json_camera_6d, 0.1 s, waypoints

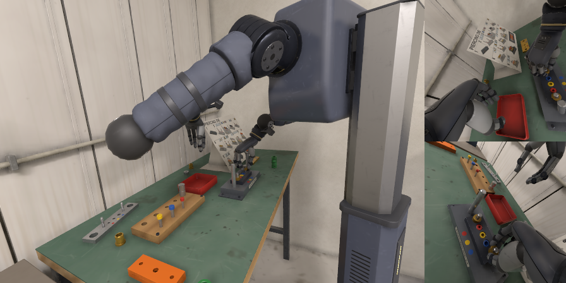R 151 115 916, 8 97 22, -99 10 -11, 15, tips 15 32 124, 21 61 126, 4 64 125, -12 56 122, -28 58 109. L -45 22 827, 8 97 21, -4 21 -98, 35, tips 15 -22 125, 21 -72 125, 4 -72 126, -13 -72 121, -28 -75 109. Base. Camera 1206, -8 -97 -21
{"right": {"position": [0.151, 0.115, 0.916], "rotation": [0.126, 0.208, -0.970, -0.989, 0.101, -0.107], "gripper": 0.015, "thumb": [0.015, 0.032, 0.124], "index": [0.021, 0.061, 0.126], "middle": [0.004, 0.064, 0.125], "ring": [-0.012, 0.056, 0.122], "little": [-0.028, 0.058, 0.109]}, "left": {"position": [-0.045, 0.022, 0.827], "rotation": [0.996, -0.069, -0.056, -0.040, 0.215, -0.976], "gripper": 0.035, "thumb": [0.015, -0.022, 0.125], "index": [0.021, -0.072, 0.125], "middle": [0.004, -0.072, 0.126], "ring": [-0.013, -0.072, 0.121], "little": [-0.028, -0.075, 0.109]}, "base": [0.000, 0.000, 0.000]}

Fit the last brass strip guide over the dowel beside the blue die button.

{"right": {"position": [0.151, 0.121, 0.917], "rotation": [0.113, 0.205, -0.972, -0.990, 0.101, -0.094], "gripper": 0.001, "thumb": [0.016, 0.043, 0.121], "index": [0.020, 0.054, 0.124], "middle": [0.004, 0.059, 0.124], "ring": [-0.012, 0.056, 0.122], "little": [-0.028, 0.058, 0.109]}, "left": {"position": [-0.046, 0.022, 0.827], "rotation": [0.995, -0.072, -0.064, -0.048, 0.216, -0.975], "gripper": 0.035, "thumb": [0.015, -0.022, 0.125], "index": [0.021, -0.072, 0.125], "middle": [0.004, -0.072, 0.126], "ring": [-0.013, -0.071, 0.121], "little": [-0.028, -0.075, 0.109]}, "base": [0.000, 0.000, 0.001]}
